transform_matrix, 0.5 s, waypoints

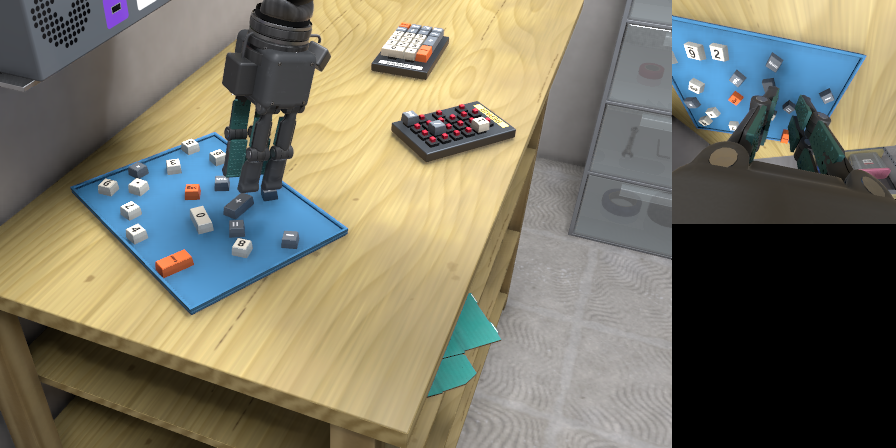R 814 -350 73, 17 19 -97, -73 68 0, 25. Camera 555 317 539, 19 -77 -61, -97 -25 1
matrix: -0.657 -0.734 0.171 0.814 -0.710 0.679 0.186 -0.350 -0.253 0.001 -0.968 0.073; gripper: 0.025

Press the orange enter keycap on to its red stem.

matrix: -0.614 -0.772 0.166 0.874 -0.746 0.636 0.197 -0.243 -0.258 -0.003 -0.966 0.058
